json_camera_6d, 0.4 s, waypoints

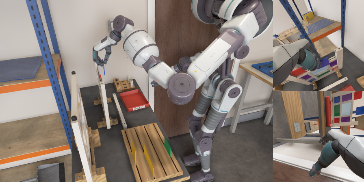R 189 -75 1614, -42 29 86, -78 37 -51, 119, tips 21 -14 152, 30 130 154, 6 130 154. L -192 -170 1160, -4 74 67, 98 -12 18, 0, tips 23 -50 153, 30 -68 151, 6 -69 155. Base. Camera 774, -4 -85 -53
{"right": {"position": [0.189, -0.075, 1.614], "rotation": [0.462, 0.884, -0.075, -0.780, 0.365, -0.507], "gripper": 0.119, "thumb": [0.021, -0.014, 0.152], "index": [0.030, 0.130, 0.154], "middle": [0.006, 0.130, 0.154]}, "left": {"position": [-0.192, -0.170, 1.160], "rotation": [-0.214, -0.663, 0.717, 0.976, -0.117, 0.183], "gripper": 0.000, "thumb": [0.023, -0.050, 0.153], "index": [0.030, -0.068, 0.151], "middle": [0.006, -0.069, 0.155]}, "base": [0.000, 0.000, 0.000]}

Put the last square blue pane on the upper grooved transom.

{"right": {"position": [0.189, -0.075, 1.615], "rotation": [0.463, 0.883, -0.076, -0.780, 0.365, -0.508], "gripper": 0.119, "thumb": [0.021, -0.014, 0.152], "index": [0.030, 0.130, 0.154], "middle": [0.006, 0.130, 0.155]}, "left": {"position": [-0.233, -0.185, 1.195], "rotation": [-0.212, -0.664, 0.717, 0.976, -0.112, 0.185], "gripper": 0.000, "thumb": [0.025, -0.073, 0.144], "index": [0.030, -0.054, 0.145], "middle": [0.006, -0.060, 0.151]}, "base": [0.000, 0.000, 0.000]}
